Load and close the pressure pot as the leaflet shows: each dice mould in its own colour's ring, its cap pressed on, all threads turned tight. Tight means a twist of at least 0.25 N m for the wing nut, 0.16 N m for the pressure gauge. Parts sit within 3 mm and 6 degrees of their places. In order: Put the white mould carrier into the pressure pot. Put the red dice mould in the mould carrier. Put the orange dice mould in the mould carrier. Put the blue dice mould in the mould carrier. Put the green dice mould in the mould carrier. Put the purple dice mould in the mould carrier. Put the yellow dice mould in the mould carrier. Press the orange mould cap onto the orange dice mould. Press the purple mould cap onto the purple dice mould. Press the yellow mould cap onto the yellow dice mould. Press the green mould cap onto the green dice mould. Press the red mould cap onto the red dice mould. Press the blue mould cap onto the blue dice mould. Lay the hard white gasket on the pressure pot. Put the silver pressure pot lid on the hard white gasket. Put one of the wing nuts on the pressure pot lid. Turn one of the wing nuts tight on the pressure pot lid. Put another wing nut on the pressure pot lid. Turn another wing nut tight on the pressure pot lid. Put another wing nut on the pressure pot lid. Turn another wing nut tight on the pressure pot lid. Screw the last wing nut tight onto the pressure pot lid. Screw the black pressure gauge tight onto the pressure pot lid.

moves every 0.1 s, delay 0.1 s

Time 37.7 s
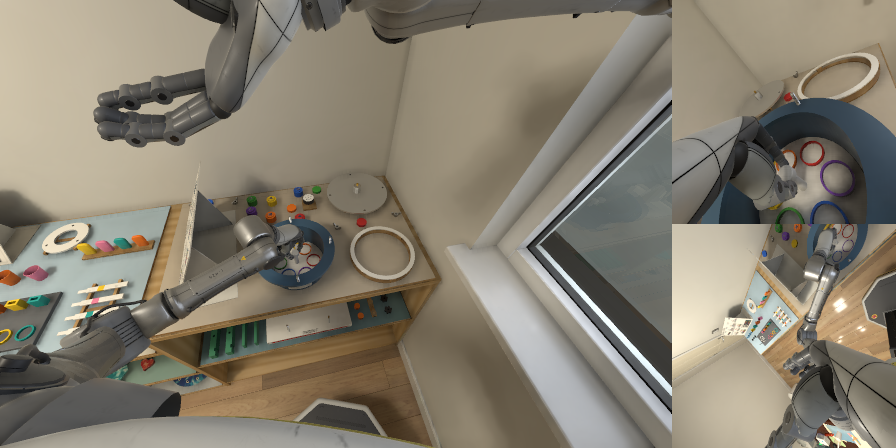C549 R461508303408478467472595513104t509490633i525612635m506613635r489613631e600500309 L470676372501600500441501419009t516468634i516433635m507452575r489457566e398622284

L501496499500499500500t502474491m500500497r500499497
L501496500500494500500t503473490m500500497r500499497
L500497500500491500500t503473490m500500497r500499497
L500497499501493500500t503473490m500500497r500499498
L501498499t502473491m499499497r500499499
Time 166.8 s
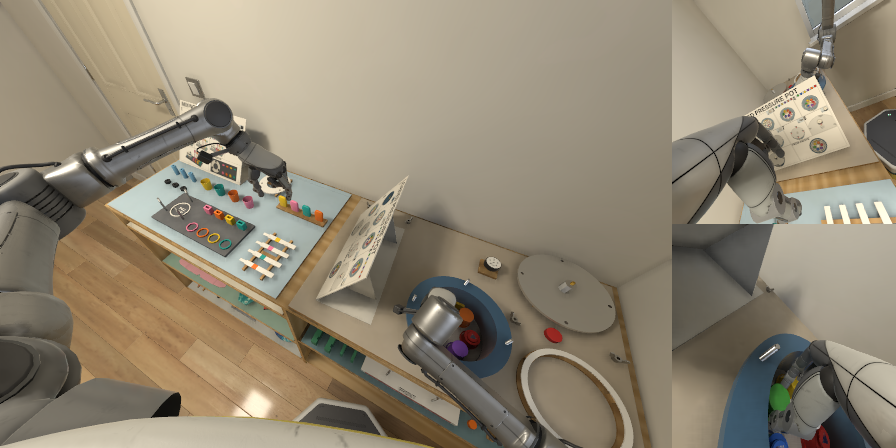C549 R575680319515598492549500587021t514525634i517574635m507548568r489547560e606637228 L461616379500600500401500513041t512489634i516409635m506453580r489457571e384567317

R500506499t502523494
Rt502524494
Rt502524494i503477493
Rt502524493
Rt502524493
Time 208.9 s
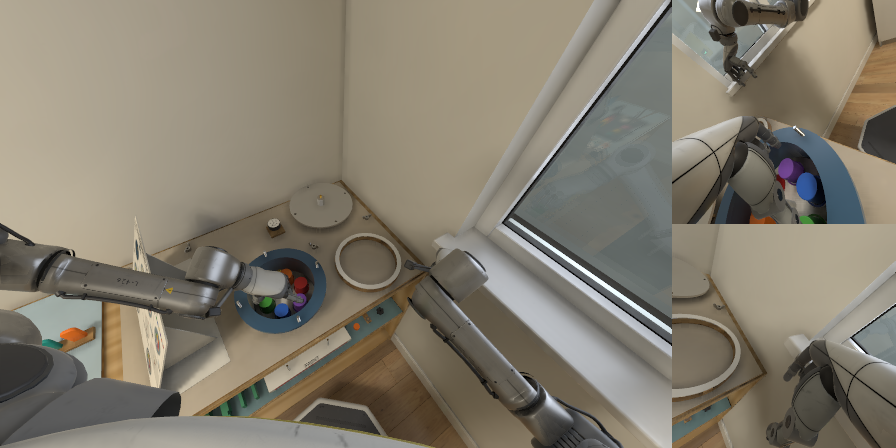C549 R571651334500600500549500587043t512510634i516592636m507547580r489544571e604636244 L465665323499600509400500492074t509511633i516388634m506453580r489457571e368569297

Rt497483500i500517499
Rt498486498i500513498
hold
hold
hold
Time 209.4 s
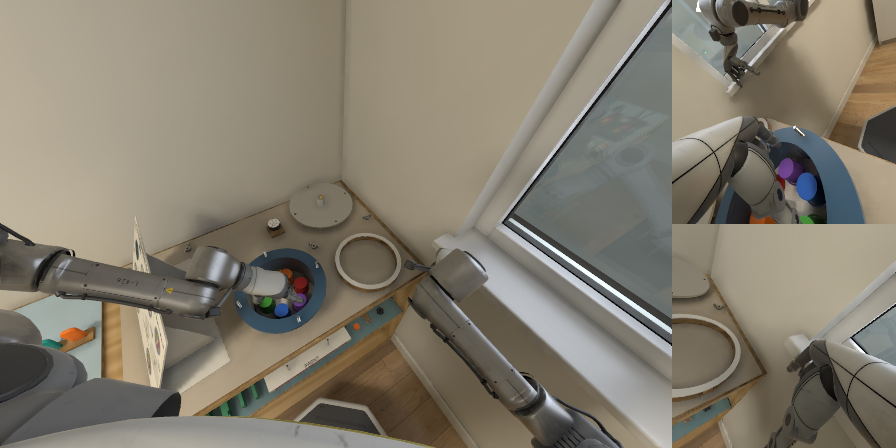C549 R571651334500600500549500587073t509491633i516612634m507547580r489544571e604636244 L465665323499600509400500492074t509511633i516388634m506453580r489457571e368569297

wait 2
R493506501500497500500t501506501i500497501 L508496507500496500500t501494501i500508501
R484514504500493500500t501510501i500493501 L516493516499491500500t501491501i500511501e508510508
R475521508500489500500t502512501i500490501 L523490524499486500500t502489501i500512501e513515512
R469525510500487501500t502511500i500490500 L527488529499483500500t502490500i500510500e516518514
R466528510501486501500t502510497i500491500 L529488531500482500500t502490498i500510496e519521515
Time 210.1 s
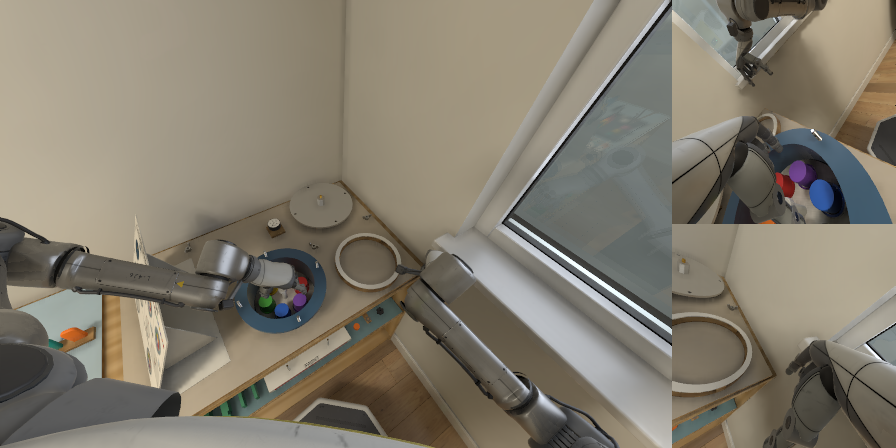C549 R565657336501600500541500591060t510500634i516604636m507547580r489544571e603636245 L471662329498600508402500480059t510501634i516399635m506453580r489457571e371573300

R465529510501485501500t502510494i500491497 L530487532500482499500t502491495i500510493
R466528510501485501500t502509491i500490494 L529488531500482499500t502491492i500509490
R466527510501485501500t502509491i500490491 L529489531500482500500t502491490i500509492
R466527509500486501500t502509494i500491491 L530492531500482500500t502490493i501509496
R468526509500487501500t502509497i501491494e491499515 L530494532500482500500t502490497i501510499
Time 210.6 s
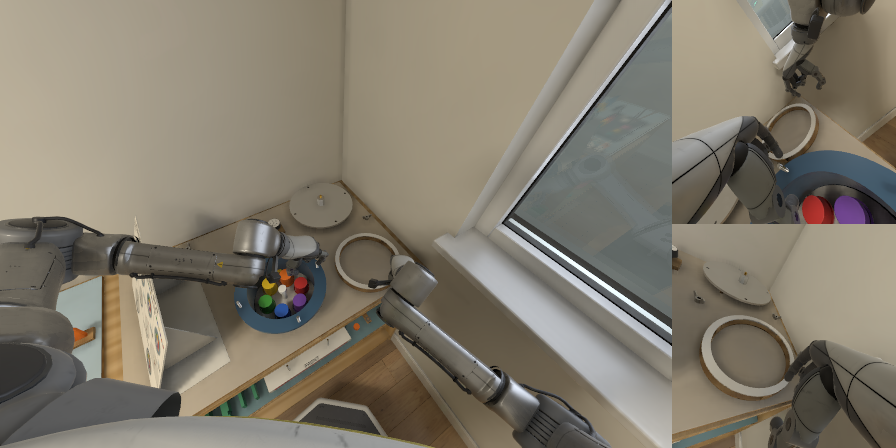C549 R546673342501600500515500599034t514517625i516587629m507547580r489544571e598637249 L486656347497600504414500448033t514485626i516417625m506453580r489457571e383584309

R474520507501489501500i501491498e494498513 L529497532500482499500t502492499i501505500
R483514504501492501500i501495500 L529502531501482499500i501505500
R492507501t500502500i500495500 L529510531501481500500t500497500i500503500
R498501499t500503500i500497500 L529517531501481500500t500499501i500501500e545525511
Rt499497500i500495499 L530520531501482499500t500499499i501505498m500500499r500500499
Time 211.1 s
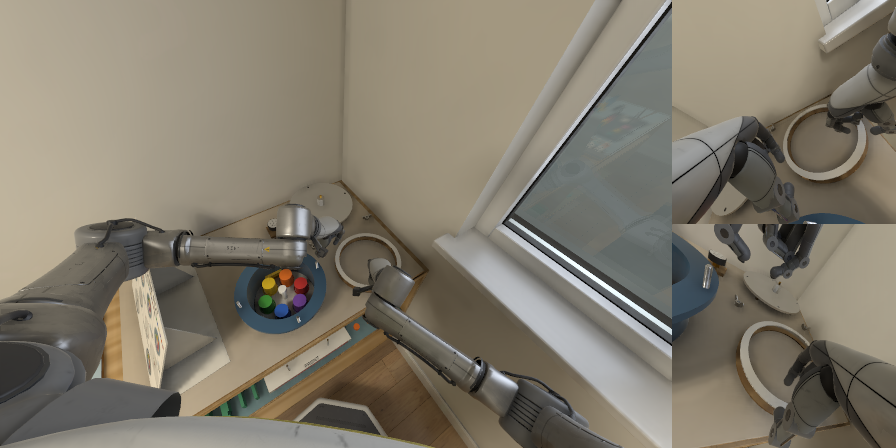C549 R534683346501600500498500600019t516526622i517575624m507547580r489544571e594637254 L502658364497600501437499422017t516474622i518427624m506453580r489457571e403596317

R500499499t500503499i502491498m500500498r500500499 L530522531501482499500t500499500i500501500m500500501r501500500
Rt500503500i500500501m499500500r500500501 L529523531501482499500t500497499i500502499m500500501
Rt500505500i500498500m499500500r500499500 L528522531501482499500t500493499i500505499m500500498r500500498
Rt500501501i499504501m500500501r500500501 L528522531501482499500t500499500i499499500m500499500r499500500e557512503
L528522531502482500500m500500501e561507502
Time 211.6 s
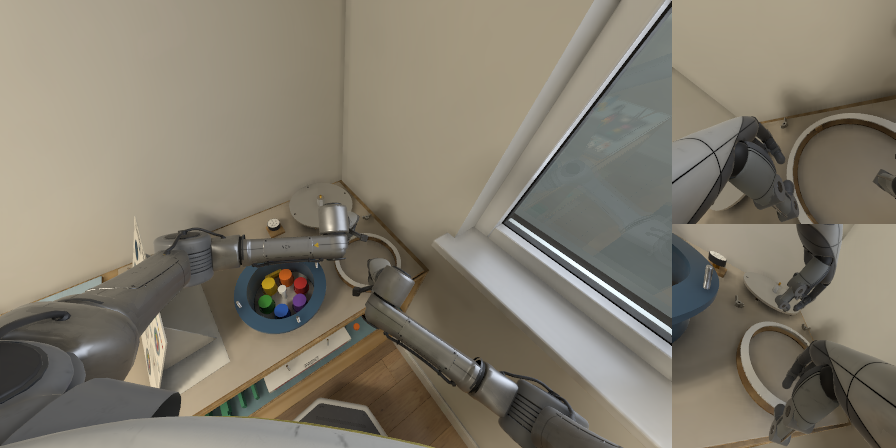C549 R534683346500600500498500600013t516529622i518570624m506547580r489543571e594637254 L517669382499600499467499406012t516470622i518430623m506453580r490457570e429607320

L528521531502482500500e565504500
L527521529501483499500i500499500e568500497
L522516524502486499500e561495496
L515511516502490500500
L506505507502495500500
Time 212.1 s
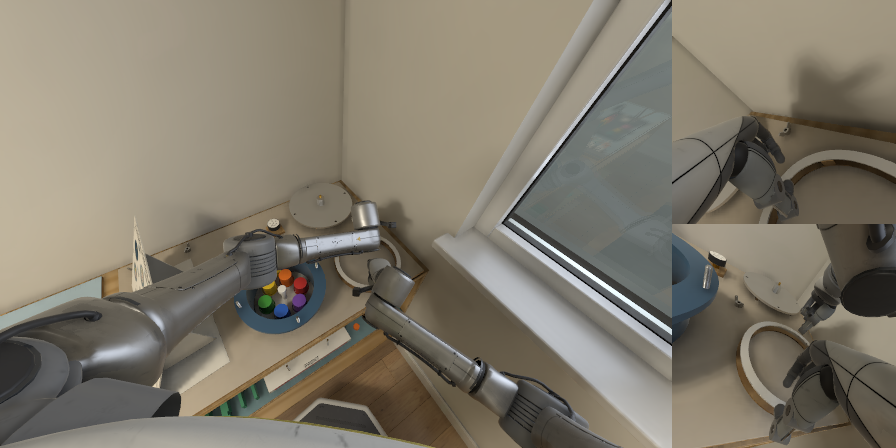C549 R533683345500600500498500600015t516529622i518572624m507547580r489544572e593637254 L532681398500600498498498400014t516471622i518428623m506453580r489457571e462608320

hold
hold
hold
hold
hold
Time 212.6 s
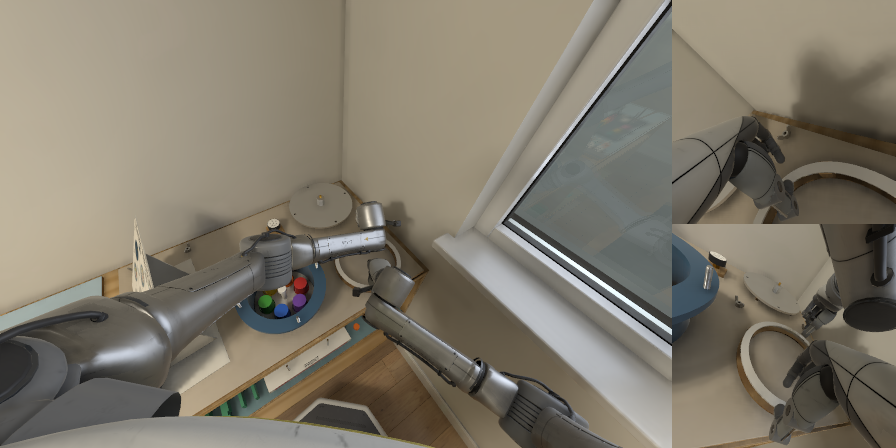C549 R534683345500600500498500600015t516529622i518572624m507547580r489544572e594637254 L534683401500600500502500400014t516471622i518428623m506453580r489457571e469607319

L500499499
hold
hold
hold
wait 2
R498499500 L497498499
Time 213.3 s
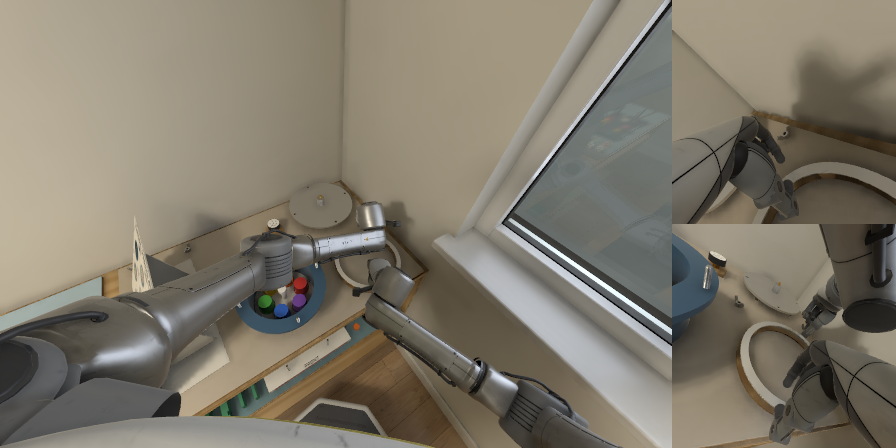C549 R534683345500600500498500600015t516529622i518572624m507547580r489544572e594637254 L534683401500600500502500400014t516471622i518428623m506453580r489457571e469607319

hold
hold
hold
R498506500 L498506499
R497513500 L496512500
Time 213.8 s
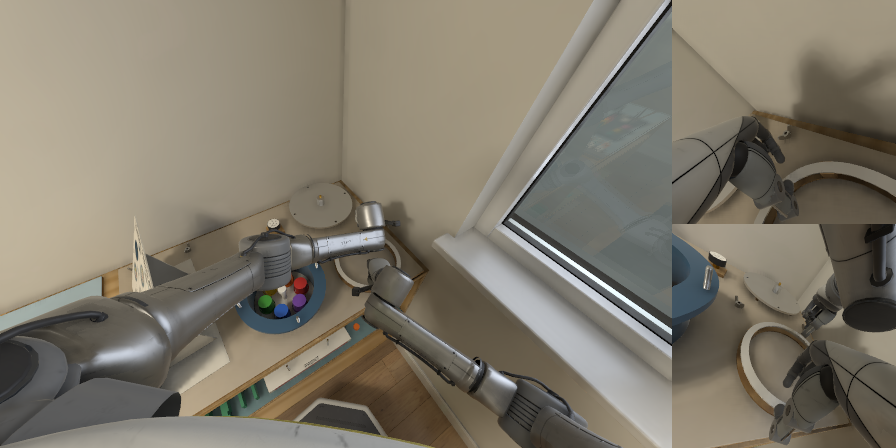C549 R533683346500600500498500600015t516529622i518572624m507547580r489544572e593637254 L533683401500600500502500400014t516471622i518428623m506453580r489457571e468607319

R497514500 L496514500
R499511499 L498511499
R500506499 L499506499
hold
L500498498
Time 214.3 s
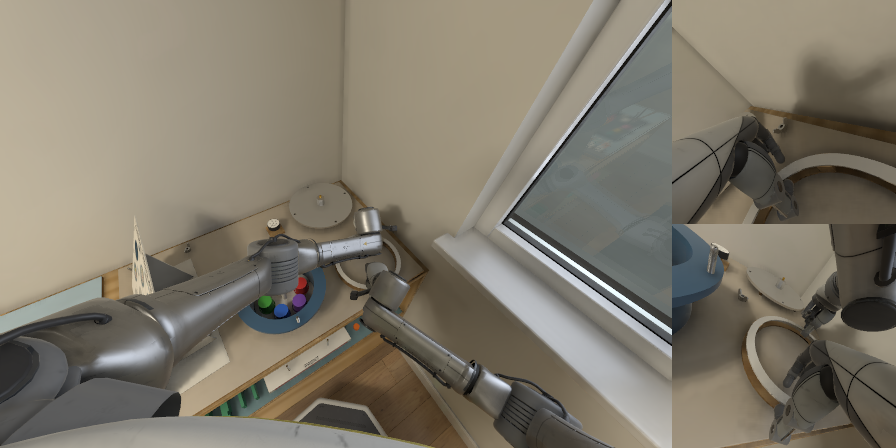C549 R532689346500600500498500600015t516529622i518572624m507547580r489544572e591638254 L532689401500600500502500400014t516471622i518428623m506453580r489457571e472608317

hold
Rt500502500i500498500 Lt500499500i500501500
Rt501505500i501495500 Lt501495500i501504500
Rt501505500i501495500
Rt501505500i501495500 Lt501495500i500505500
Rt501505500i500495500 Lt501496500i500504500
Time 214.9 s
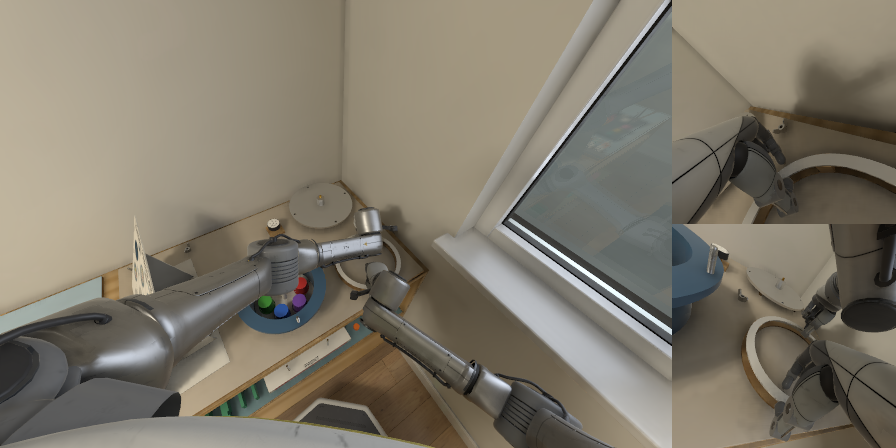C549 R532689346500600500498500600009t517533622i519568624m507547580r489544572e591638254 L532689401500600500502500400009t517467622i519431623m506453580r489457571e472608317

Rt501505500i500495500 Lt501496500i500505500
Rt501505500i500495500 Lt501496500i501505500
Rt500502500i500495500 Lt501496500i501505500
Rt500503499i500497498 Lt501496500i500502500
Rt500505498i501495497m500500498r500500497 Lt500499500i500502499
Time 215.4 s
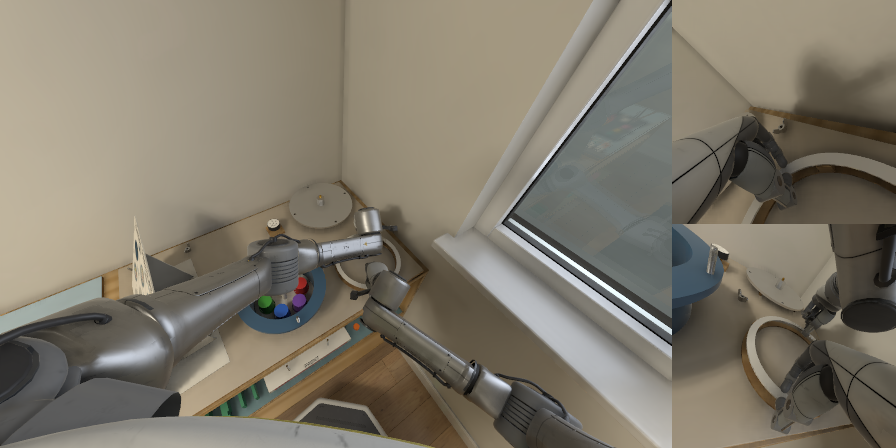C549 R532689346500600500498500600000t518538623i519562625m507547580r489544572e591638254 L532689401500600500502500400000t518461622i519436624m506453580r489457571e472608317

Rm500500496 Lt500496498i500505497m500500498r501500499
Rt501506498i501495498r500500497 Lt500496498m500500497r501500497
Rm500500497r500500497 Lt501495498i501505498m500500496
Rm500500497 Lm500500497r500500497
Rr500501498 Lt500495498m500500497r500499498
